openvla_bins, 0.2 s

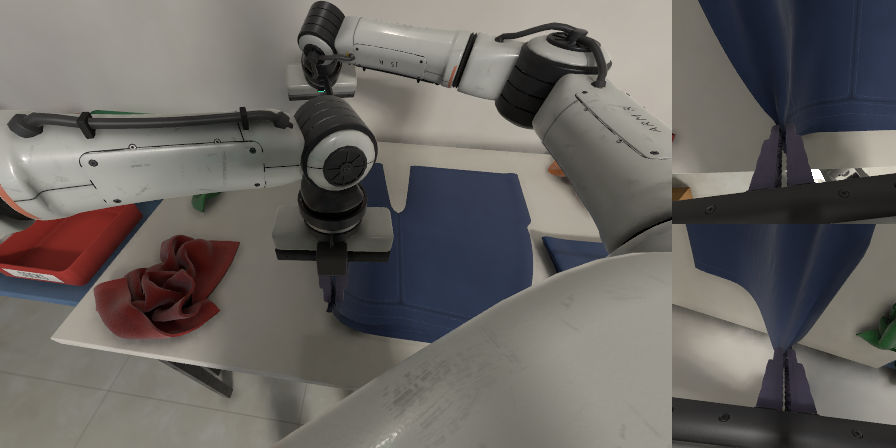R -40 -264 654, -8 6 100, -99 10 -9, 4. L -3 106 417, 0 67 75, 100 2 -2, 7. Base. Head -29 49. Camera 1282, 0 -66 -75

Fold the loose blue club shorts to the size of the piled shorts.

141 119 115 130 126 125 6 135 123 121 128 123 122 15 128 128 128 128 128
